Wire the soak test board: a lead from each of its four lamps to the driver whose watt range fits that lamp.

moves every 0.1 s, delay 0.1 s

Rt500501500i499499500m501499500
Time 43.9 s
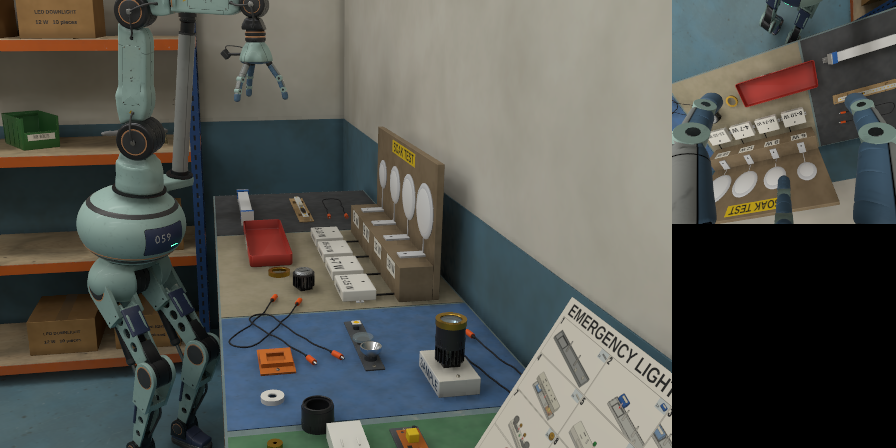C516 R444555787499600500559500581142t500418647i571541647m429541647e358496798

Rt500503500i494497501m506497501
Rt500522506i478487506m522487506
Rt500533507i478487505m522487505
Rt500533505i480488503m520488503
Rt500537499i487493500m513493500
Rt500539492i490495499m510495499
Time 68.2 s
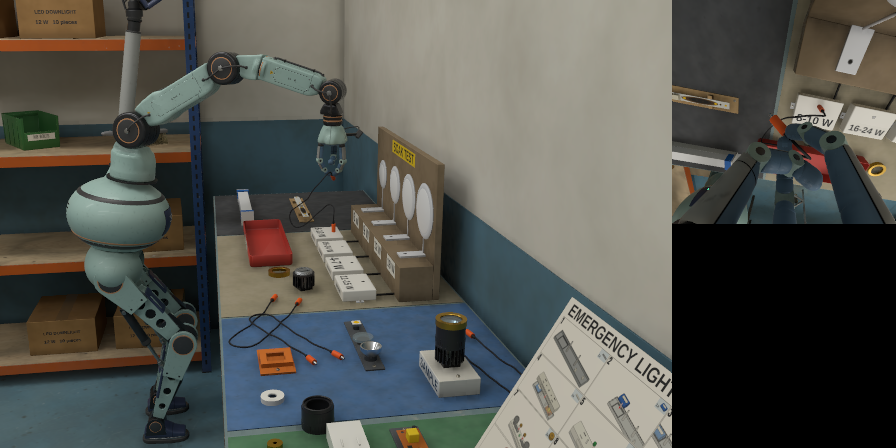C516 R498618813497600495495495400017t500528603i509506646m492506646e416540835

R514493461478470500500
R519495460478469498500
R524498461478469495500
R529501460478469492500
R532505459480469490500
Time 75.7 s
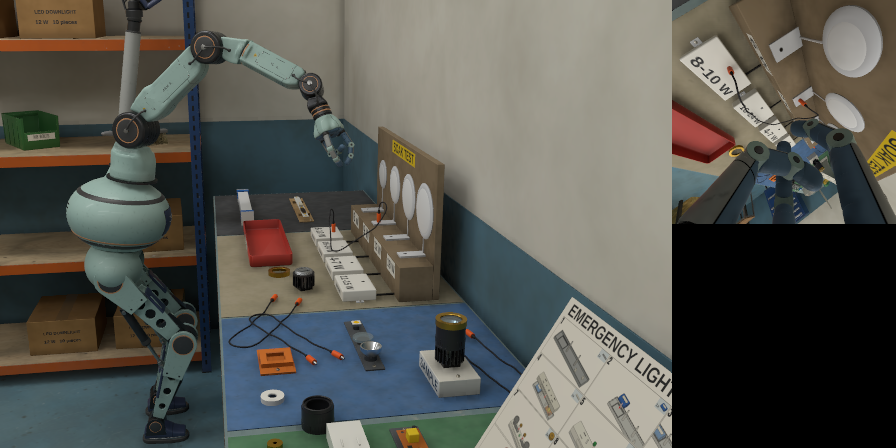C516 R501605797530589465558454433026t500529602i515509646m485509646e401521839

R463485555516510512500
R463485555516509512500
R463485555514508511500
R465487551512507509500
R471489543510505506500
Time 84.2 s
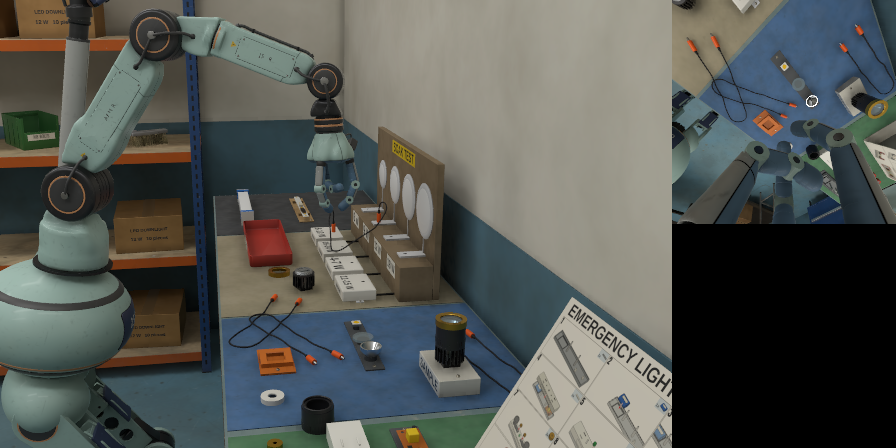C516 R501595617505599491549490414026t500529602i515509646m485509646e414509630

B500496500
B500497500
hold
B500497500
B501493500
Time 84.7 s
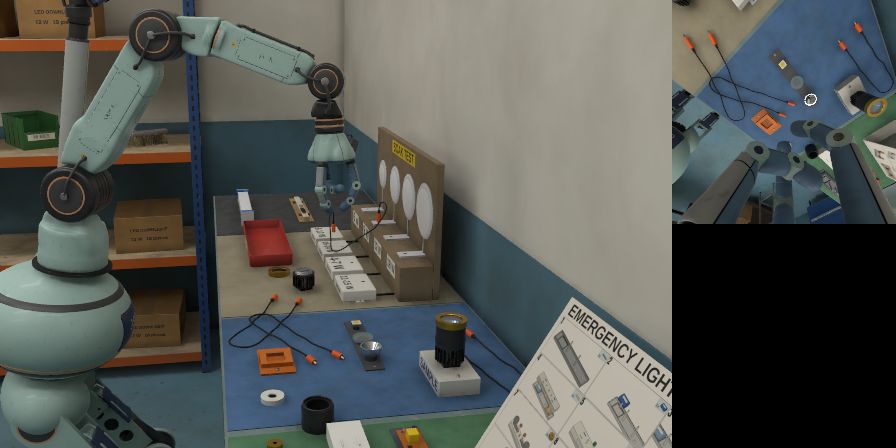C516 R501595615505599491549490414026t500529602i515509646m485509646e414509629

B503487500
B504482500
B505478500
B505474500
B506470500
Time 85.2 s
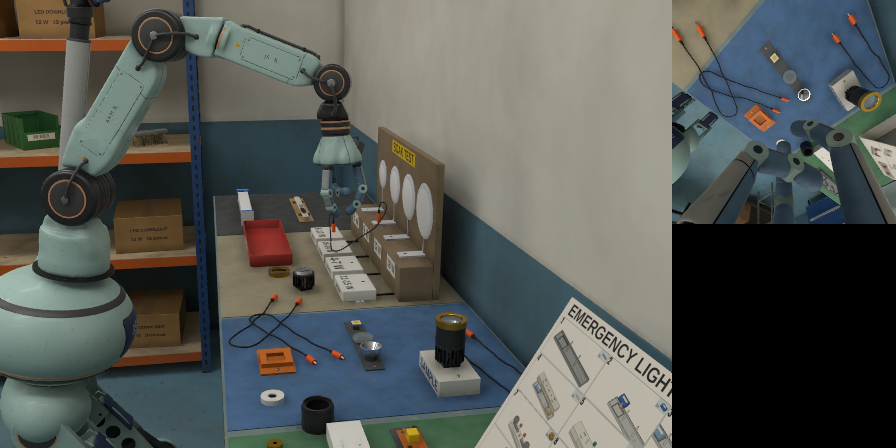C516 R505595606505599491549490414026t500529602i515509646m485509646e418509619

B507468500
B507466500
B507465500
B507464500
B508464499
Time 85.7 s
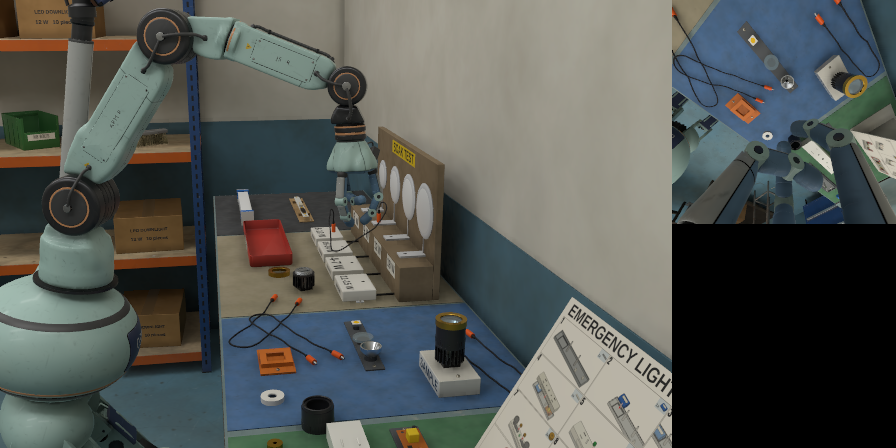C516 R513595588505599491549490414026t500529602i515509646m485509646e425509601

B507466499
B507468500
B506469500
R500500500 B506472500
B505476500
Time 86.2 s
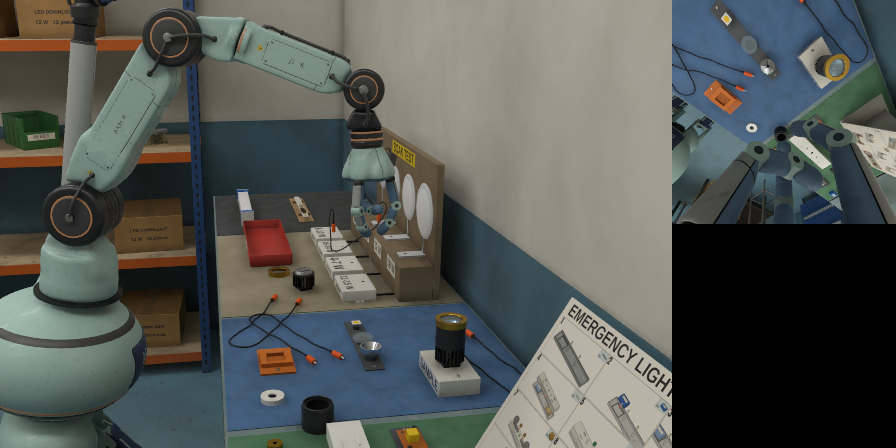C516 R520595571505600491549490413026t500529602i515509646m485509646e432509585

B504481500
B503486500
B502490500
hold
hold
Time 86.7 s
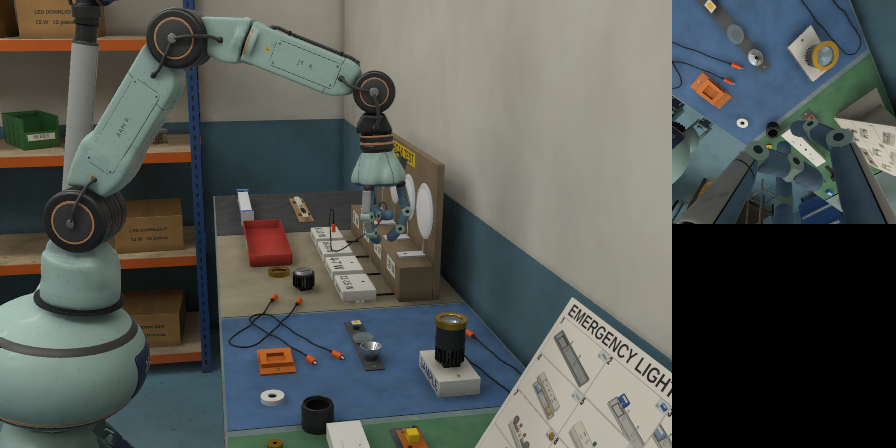C516 R523595564505600491549490413026t500529602i515509646m485509646e435509578

hold
hold
hold
R510506507502502501500
R521513517504504502500
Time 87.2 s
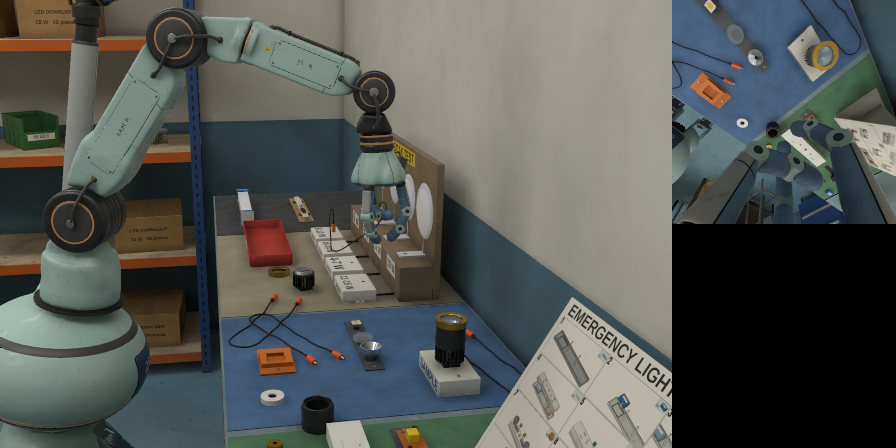C516 R524595566504600492548491413026t500529602i515509646m485509646e437511578

R534520527508507504500
R542525532512510505500
R546529535516512506500
R545530535518514506500
R543534534519515505500
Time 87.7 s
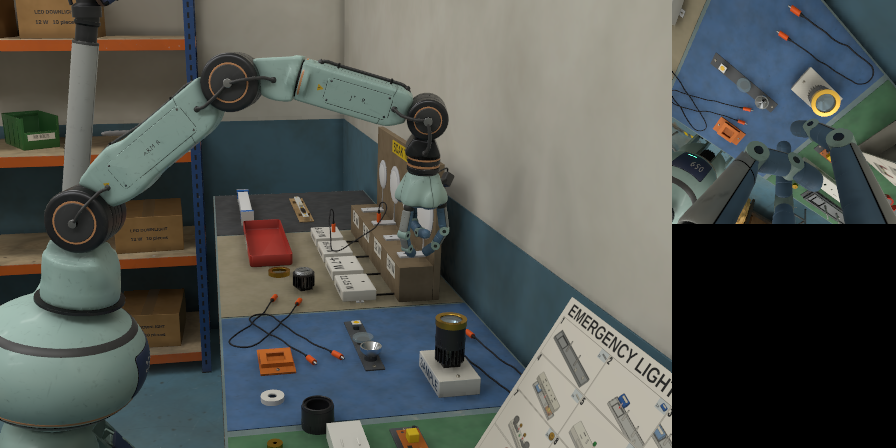C516 R545609584494599515530516406026t500529602i515509646m485509646e462535578

R540539532519515503500
R535547529519514502500
R528551524518513501500
R518558518516512501500
R510559512513510500500
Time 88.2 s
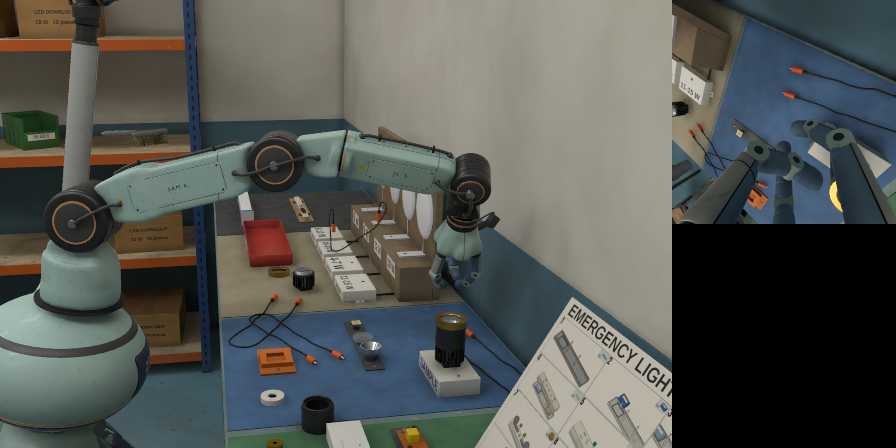C516 R561635599496588547505547412026t500529602i515509646m485509646e477567575

R504550508508506499500
R502536504
R501521502
hold
hold
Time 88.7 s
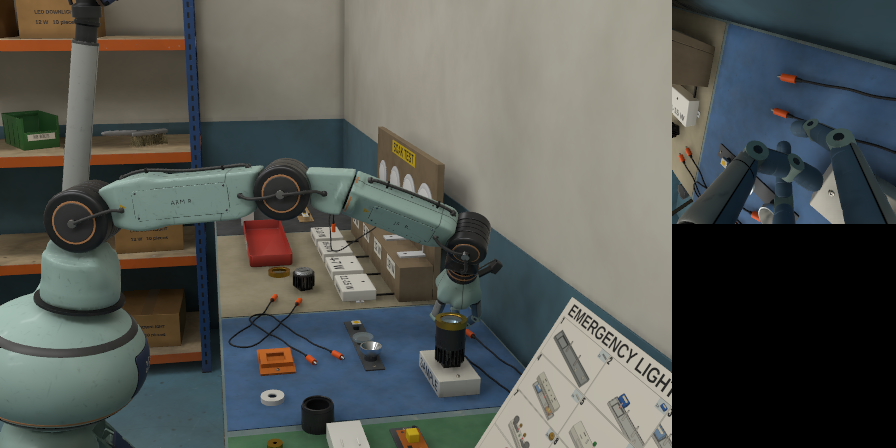C516 R562652602499585553501553415026t500529602i515509646m485509646e479575574

hold
R500507505
R500514510
R500520513
R500522513
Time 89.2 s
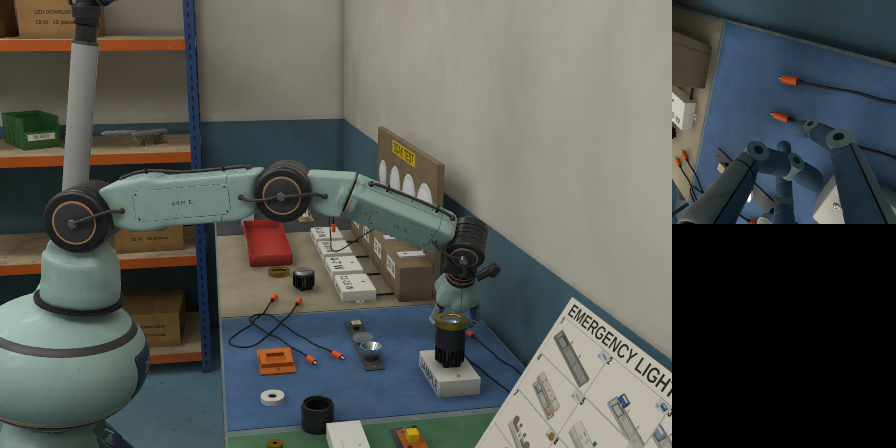C516 R562657606499585553501553415026t500529602i515509646m485509646e479578576

R500522510500499500500
R500520507
R500514503
R500508501
hold
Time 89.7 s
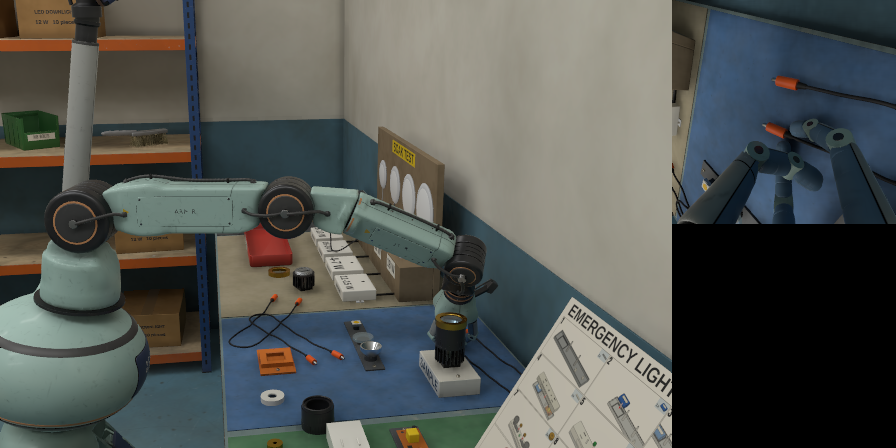C516 R562665609499585553502553415025t500529602i514507646m485507646e480585578

R500504500i501502501m501502501
Ri501504502m501504502
Ri502505503m501506503
Ri490498500m511499500
Ri484494494m517496494
Rm515496495
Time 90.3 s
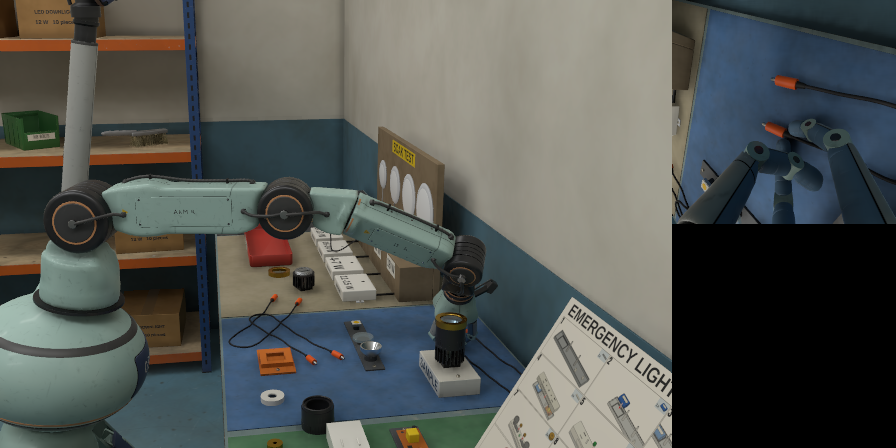C516 R562665609499585553502553415016t500529602i509505646m491505646e480585578

Ri493499497m507500498
Ri494502498m505502499
hold
Ri494502498m504502499
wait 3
R499487499
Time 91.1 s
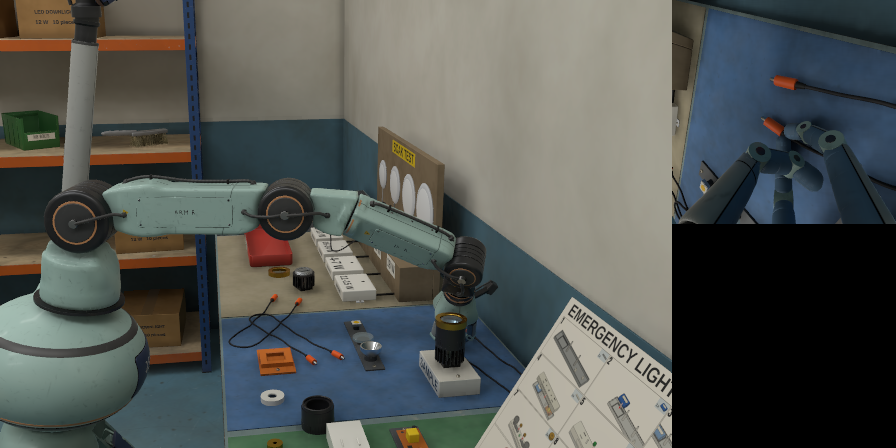C516 R562665609499585553502553415015t500529602i509504646m492504646e480586578

R498470498499499500500
R498452495495494499500i492498497m508499497
R496442493489488498500i491497496m511497496
R493437502483481496500i489496495m513496495
R490443516479476494500m513496494
